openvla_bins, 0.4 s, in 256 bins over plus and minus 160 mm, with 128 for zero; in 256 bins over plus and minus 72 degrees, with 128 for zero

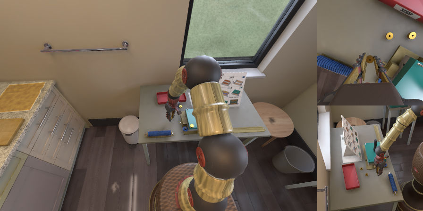R 95 91 1036, 0 60 80, 84 -43 32, 23. Base. Camera 951, 0 -60 -80

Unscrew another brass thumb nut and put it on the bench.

112 148 142 128 146 151 26 128 128 128
